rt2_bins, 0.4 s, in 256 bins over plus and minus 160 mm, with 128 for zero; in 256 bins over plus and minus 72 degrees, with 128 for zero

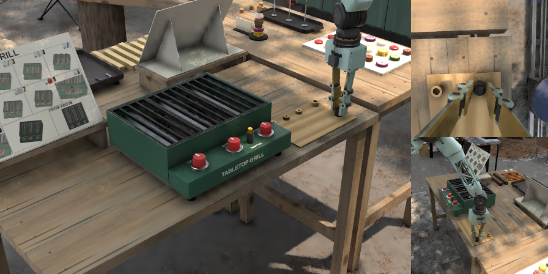R 726 -329 41, 0 0 -100, -99 17 0, 30. Base. Camera -402 1243 1043, 66 -55 -51, -65 -76 -2

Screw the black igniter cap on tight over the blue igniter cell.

0 128 129 137 128 128 128 255 128 128 128
